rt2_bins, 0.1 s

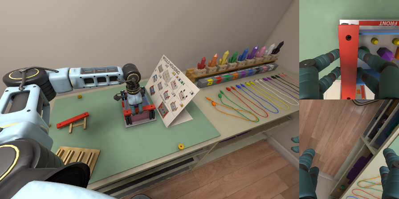R 431 -339 274, 0 0 -100, 24 97 0, 112, tips 19 -66 131, 19 66 131, -19 66 131, -19 -66 131. L 451 281 121, 0 -1 -100, 73 68 -1, 22, tips 19 18 130, 19 -20 131, -19 -20 131, -19 19 130. Base. Head 27 45. Camera 126 37 603, 63 32 -71, 45 -89 0

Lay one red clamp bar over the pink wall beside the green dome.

0 128 128 128 128 128 128 0 128 128 128 128 128 128 128 128 128 128 128 128 128 128 126 128 128 128 238 128 128 128 128 128 128 128 128 128 128 128 128 128 128 128 128 128
